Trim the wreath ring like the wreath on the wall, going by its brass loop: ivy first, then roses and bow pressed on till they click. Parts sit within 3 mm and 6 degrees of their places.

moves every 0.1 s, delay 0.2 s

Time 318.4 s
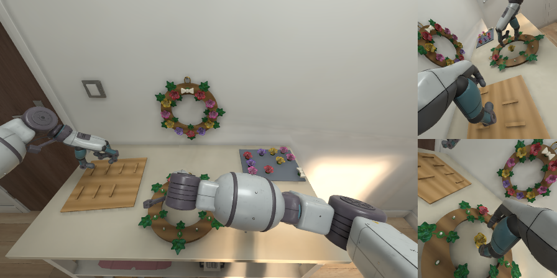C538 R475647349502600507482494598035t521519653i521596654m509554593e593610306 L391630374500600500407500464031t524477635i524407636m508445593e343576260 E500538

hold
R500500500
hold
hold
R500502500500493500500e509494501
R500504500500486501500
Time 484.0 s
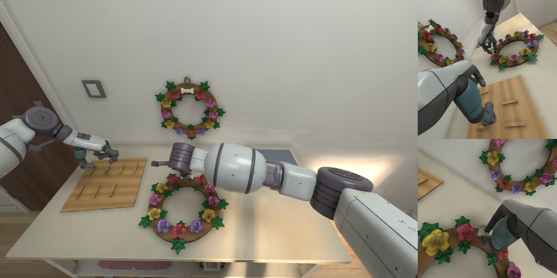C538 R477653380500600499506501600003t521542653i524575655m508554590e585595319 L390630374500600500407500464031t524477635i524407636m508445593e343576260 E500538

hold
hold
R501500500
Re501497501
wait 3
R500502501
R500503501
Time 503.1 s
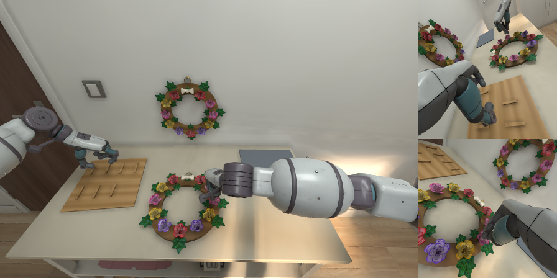C538 R506647350500600499468501595000t514560649i529553650m508556583e628583302 L391630374500600500407500464031t524477635i524407636m508445593e343576260 E500538

R500506501t505494503i501509504
R500511502501500500500t504493503
R500515501i502508504
R501516501t505499500i501503501
R501517501t507512495i502492496
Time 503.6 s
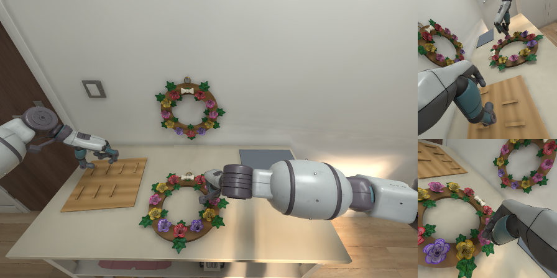C538 R506649350500600500468500595000t513560650i529555651m508555585e628584301 L390630375500600500407500464031t524477635i524407636m508445593e343576260 E500538

R501515501t509523489i504481490m500499499
R500506502t509523489i501483491m501500497
R499496505t510521490i502489495e500495504
R497491511i504486492m500500497e497492507
R496489517500500500500m500500497e494491509
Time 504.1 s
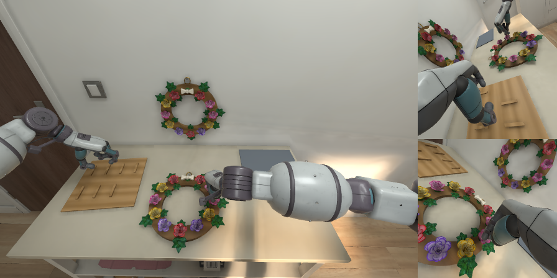C537 R506649350501600500468500595000t513563648i528548648m509556583e628585301 L390630375500600500407500464031t524477635i524407636m508445593e343576261 E500538

R494492527i504485491e489494511
R492497534e485496513
R492501530t511517493i504488493m500500497
R495505520t509511497i502495496
R498509509t508504501i502501499m500500497
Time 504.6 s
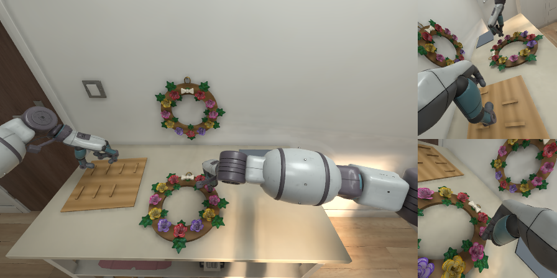C537 R504646362501600500468501595000t513563647i528548648m509558582e624582306 L390630374500600500407500464031t524477635i524407636m508445593e343576260 E500538

R500512502t507498504i501508502m500501497
R500515499t506491505i500514504
R500516499m500497499
R500517499t505491504i500510504m500495502
R501515500i501508504m500495503
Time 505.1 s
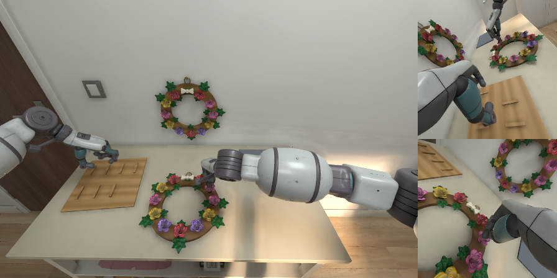C537 R502649366501600501468500595000t513563650i529554649m508560579e621584307 L390630375500600500407500464031t524477635i524407636m508445593e343576261 E500538

R501506500t505491504m500496504e501499501
R500498500t507503499i502495499m500497504e501495502
R495493504t508515493i503483493
R489491510t509523488i503478489m501499501
R480493519t509522488m501500499
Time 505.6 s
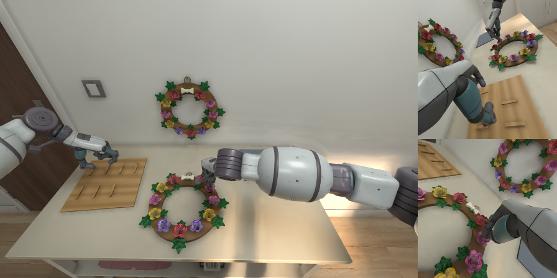C538 R502648365501600500468500595000t514561650i530554650m508556582e621583307 L391630374500600499407500464031t524477635i524407636m508445593e343576260 E500538

R474497525i505482490m501500498
R478501524
R486505516t510519491i505485492m500500497e484500510
R495509507t509513495i504491496m500501497
R499512501t507506498i503498500m500501497
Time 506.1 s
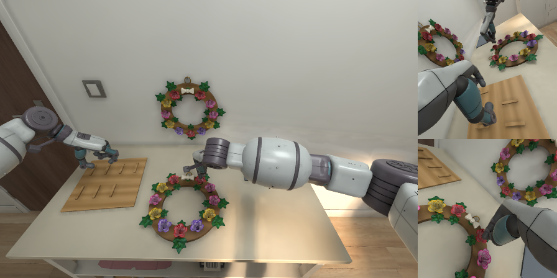C538 R493647375501600499468501595000t512562648i528551649m509556580e612583313 L391630374500600499407500464031t524477635i524407636m508445593e344576260 E500538

R501516499t507500501i503504503m500501497
R500518499t506493503i502510504m500500497
R499518499t507497502i500505502m500498501
R499516500t507490505i498513505m500496508
R500507500t508498503i499505502m500497510
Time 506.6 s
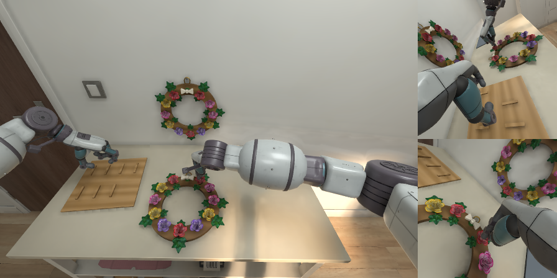C537 R492649378501600501468499595000t512562648i529551651m508558576e609584315 L390629375500600500407500464031t524477635i524407636m508445593e343576261 E500538

R500498500t509498503e501496501
R500490500t509490505i498513504m500499507e502492502
R500485499m500499507
R500487499i498511503m500499506
Rt508493503i498510503m500500505
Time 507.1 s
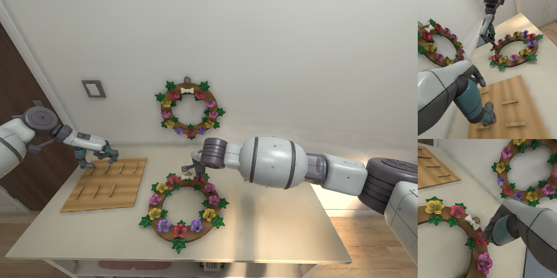C538 R492647376501600500468500595000t513559650i528555652m508555586e609583314 L391630374500600499407500464031t524477635i524407636m508445593e343576260 E500538

hold
Rt509494503
Ri498510503m500500501
Rm500500501
hold
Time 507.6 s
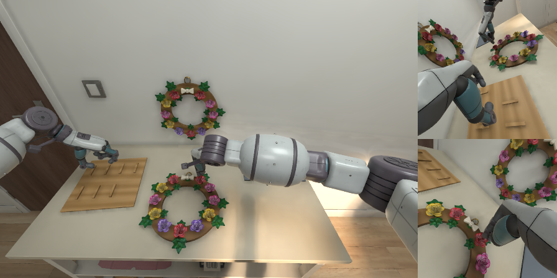C538 R492644377501600500468500595000t512557650i527555652m508554592e610581315 L390630374500600500407500464031t524477635i524407636m508445593e343576260 E500538

Rt508494502i499510503
Ri500510503
Rt507493502
Ri500511504
Rt506494503i500511504
Rt506495503i501511504
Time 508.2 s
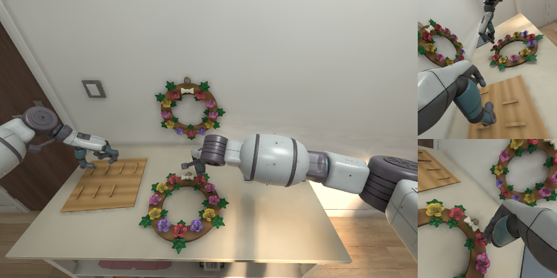C538 R492644377501600500468500595000t512557650i528554652m508554593e610581315 L391630374500600500407500464031t524477635i524407636m508445593e343576260 E500538

Rt505494502
Rt505493502i501510503
hold
Rt504497501i501504501
Rm500500499
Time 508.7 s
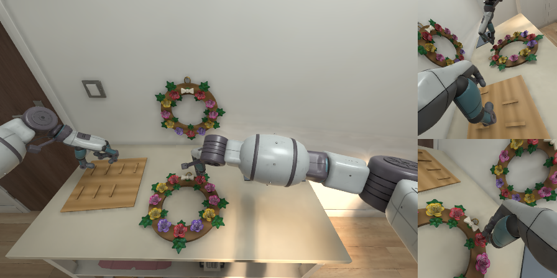C538 R492644377501600500468500595000t514553651i529562655m508554593e610581315 L390630374500600500407500464031t524477635i524407636m508445593e343576260 E500538

Rt502501500i500503501m500500498
Ri500503501
Rm500500498
Rt502501500m500500498
Ri501500500m500500498
Rt502501500m500500498
Ri500501500m500500498
Rt501500500m500500499
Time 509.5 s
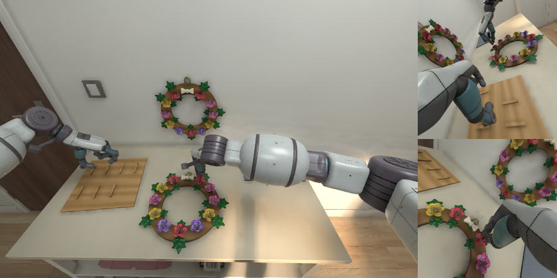C538 R492644377501600500468500595000t516552651i530563655m508554589e610581315 L391630374500600500407500464031t524477635i524407636m508445593e343576260 E500538

Rm500500501
Rt502500500
hold
Rt502501500
hold
hold
hold
hold
hold
hold
hold
hold
hold
Ri500504501
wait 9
Rt501500499i501504501
hold
hold
Rt501502500i500503501m500500499
R501498500t502501500i501504501
R504492501t501492501i500511503m500500501
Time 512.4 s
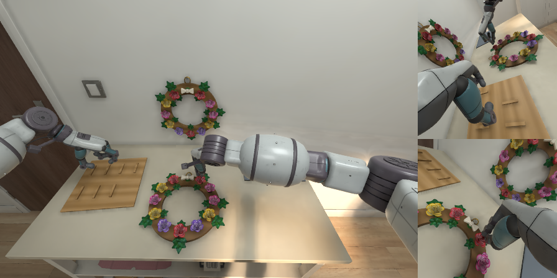C538 R492645377501600500468500595000t516550651i530560654m508554589e610581315 L391630374500600500407500464031t524477635i524407636m508445593e343576260 E500538

R511486503t501477502i498524504m500500503
R527484509t501471501i497531502m500500505
R545487514t501478500i495526499e532483486
R560490518t502489500i497518498e541481479
R567492520t502497500i498506498e542482475
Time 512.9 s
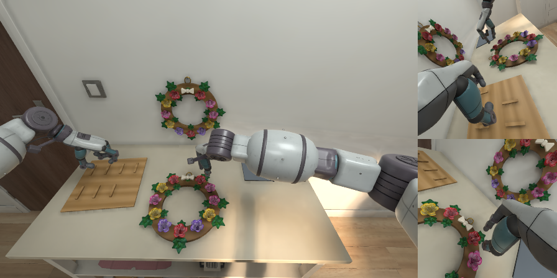C538 R499640379501600500468500595022t517527653i528585658m508554592e614579314 L391630374500600500407500464031t524477635i524407636m508445593e344576260 E500538

R569493521499500500500i498500499e540484473
R569492522t502501501i498498499e537484473
R568493522i498499499e534484473
R569494521e530485474
R569493521i499500500e527486475
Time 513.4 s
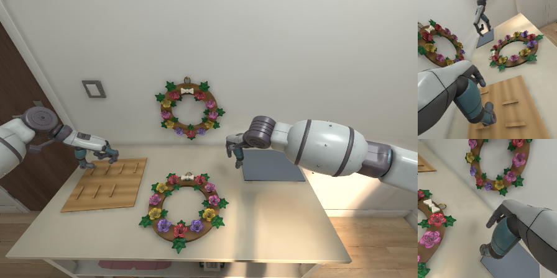C538 R532635389501600499468501595032t519522653i524594655m508554593e634570302 L390630374500600500407500464031t524477635i524407636m508445593e343576260 E500538

R567494520i499500500e523487477
R561495518t501501500e519489481
R552494516500501500500i499499500
R537496511
R522497508
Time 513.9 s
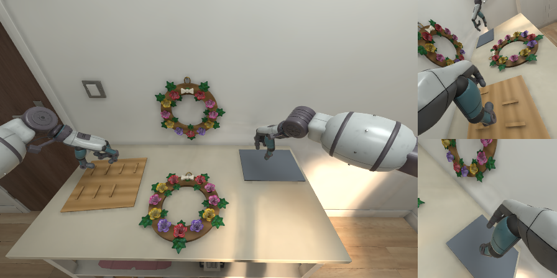C538 R565632400501600499468501595031t520522653i522594655m508554593e647563290 L390630374500600500407500464031t524477635i524407636m508445593e343576260 E500538

R509499504
R503501501500500500500
hold
hold
hold
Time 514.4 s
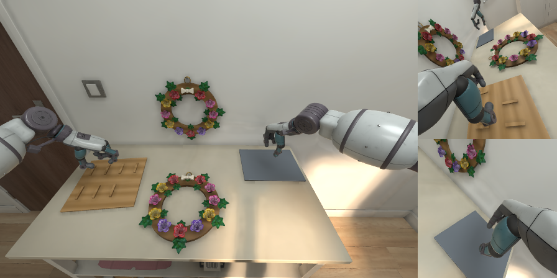C538 R573631402500600499469501595031t521523653i522593655m508554593e650562287 L391630374500600499407500464031t524477635i524407636m508445593e343576260 E500538

hold
hold
hold
hold
hold
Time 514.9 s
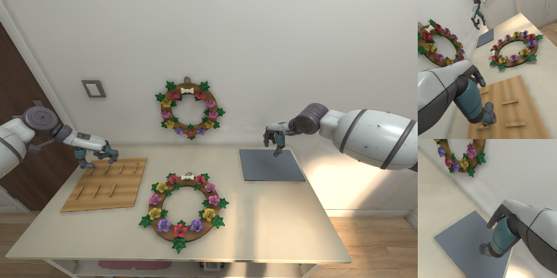C538 R573631402501600499469501595031t521523653i522593655m508554593e650562287 L390630374500600499407500464031t524477635i524407636m508445593e343576260 E500538

hold
hold
hold
hold
hold
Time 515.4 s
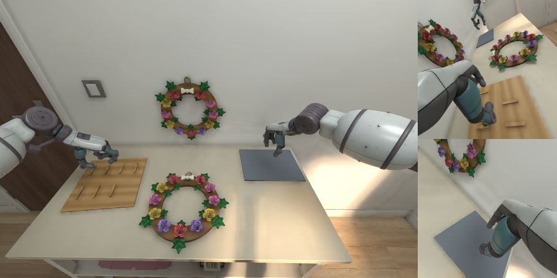C538 R573631402501600499469501595031t521523653i522593655m508554593e650562287 L391630374500600499407500464031t524477635i524407636m508445593e343576260 E500538

done
